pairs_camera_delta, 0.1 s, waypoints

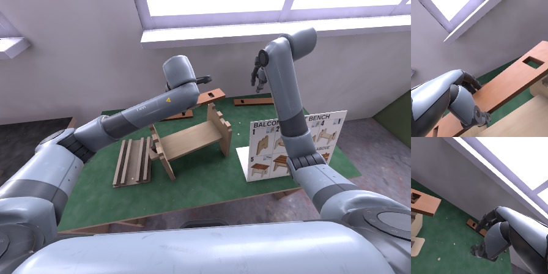R 218 -217 582, 0 58 81, -5 -81 58, 16, tips 16 24 124, 25 69 125, 6 44 75, -13 40 67. L -104 -139 584, -1 59 81, 44 73 -52, 52, tips 17 -13 123, 27 -81 125, 6 -81 125, -16 -82 121. Base. Camera 1443, 0 -59 -81

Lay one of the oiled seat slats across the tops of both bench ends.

R: position x=-1 y=-1 z=+0 rotation rx=+0.2 ry=-0.2 rz=-0.3 grip=-1 thumb thumb_x=+0 thumb_y=+0 thumb_z=+0 index index_x=+0 index_y=+1 index_z=+0 middle middle_x=+0 middle_y=+0 middle_z=-1 ring ring_x=+0 ring_y=+0 ring_z=+0 | L: position x=+6 y=+11 z=+17 rotation rx=-0.1 ry=+0.3 rz=-0.1 grip=-15 thumb thumb_x=+2 thumb_y=-31 thumb_z=-7 index index_x=-1 index_y=+18 index_z=-3 middle middle_x=+0 middle_y=+11 middle_z=-2 ring ring_x=+0 ring_y=+3 ring_z=+0 | base forward=+0 left=+0 turn_left=+0.0
